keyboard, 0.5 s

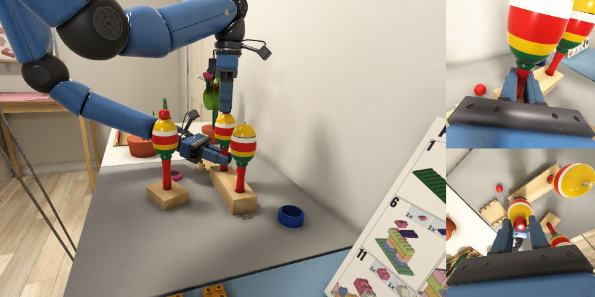R 12 114 638, -1 100 0, -7 0 -100, 32. L 17 262 638, 89 19 -41, -42 0 -91, 18. Base. Camera 339, 1 34 94, 100 -4 0

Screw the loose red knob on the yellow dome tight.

R> f1 q16 x32 L> x18
